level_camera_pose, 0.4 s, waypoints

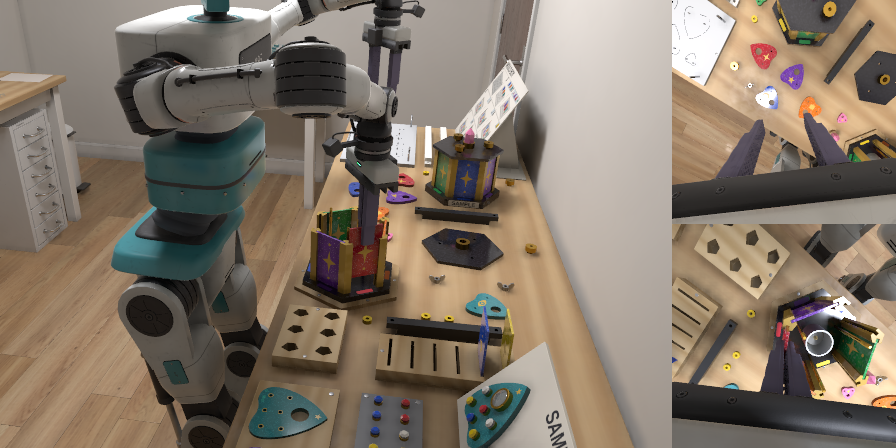R 77 546 1005, -1 100 0, -38 0 93, 3. L 128 396 1481, -1 100 0, 56 0 -83, 61. Base. Camera 683, 2 46 89, 100 -4 0
R519637501499600500462500593003 L532599620499600500556500417061 B500500500

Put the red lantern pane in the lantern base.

R519644501500600500462500593000
